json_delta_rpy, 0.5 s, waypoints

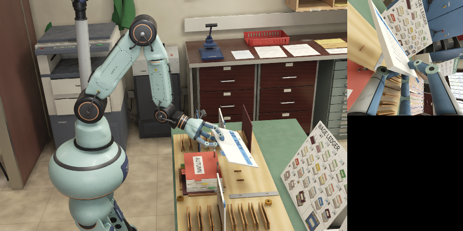R 500 -100 239, 84 -37 -40, -10 -82 56, 1, tips 0 -4 145, 12 7 145, -6 4 143. Base. Camera 309 -1528 1058, 1 90 -44, 100 -4 -5

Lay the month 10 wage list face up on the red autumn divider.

{"arm": {"position": {"x": -102.0, "y": 98.7, "z": -59.8}, "rotation": {"roll": -9.6, "pitch": -24.2, "yaw": -14.4}, "grip": 0.11, "thumb": {"thumb_x": 0.0, "thumb_y": 19.2, "thumb_z": -13.2}, "index": {"index_x": -25.0, "index_y": -17.0, "index_z": -20.0}, "middle": {"middle_x": 19.3, "middle_y": -11.6, "middle_z": -15.2}}, "base": {"forward": -0.2, "left": -0.2, "turn_left": 0.0}}
